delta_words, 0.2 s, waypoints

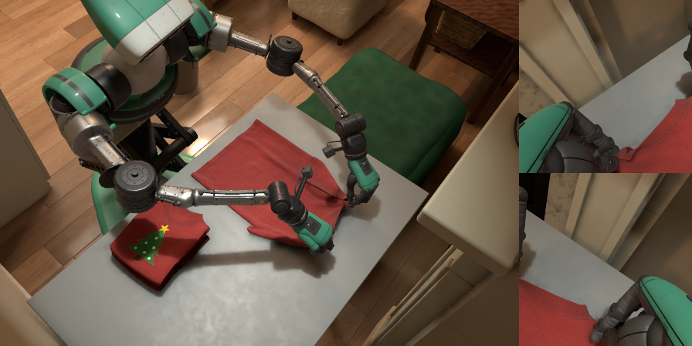R 216 1129 561, 12 98 17, 85 -1 -53, 0, tips 11 53 119, 21 42 123, 3 59 124, -13 49 122, -27 51 109. L 320 1128 680, -15 98 -15, -67 1 74, 0, tips 17 -45 124, 24 -56 127, 3 -48 126, -13 -47 122, -28 -49 110. Base. Camera 1952, 4 83 56, 100 -5 0

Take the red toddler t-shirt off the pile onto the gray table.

R right 5 down 13 near 5 tipaway 1t508519488i497487493m501494498r500501500l500500500 L right 6 down 13 near 4 tipleft 1t503465480i495526488m501510494r500499500l500500500 B500500500
